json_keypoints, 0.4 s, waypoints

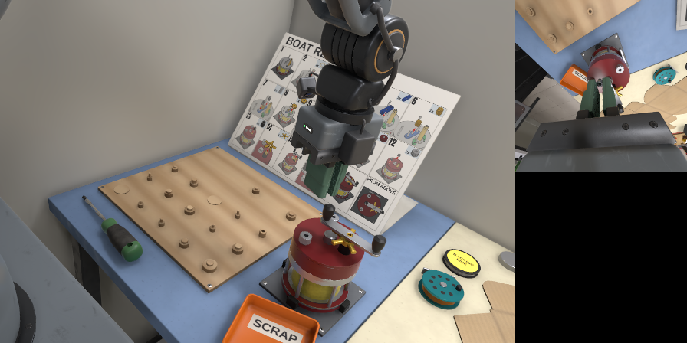R 487 -81 172, 0 1 -100, 94 -33 0, 9. Base. Camera 58 -277 455, 70 49 -52, 64 -75 15
{"arm": {"points": [486.9, -82.4, 292.4, 473.2, -76.6, 172.5, 500.3, -86.2, 172.4]}, "base": [0.0, 0.0, 0.000]}

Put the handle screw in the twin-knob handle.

{"arm": {"points": [484.8, -134.9, 302.7, 471.5, -133.9, 182.7, 497.7, -135.7, 182.7]}, "base": [0.2, 0.0, 0.000]}
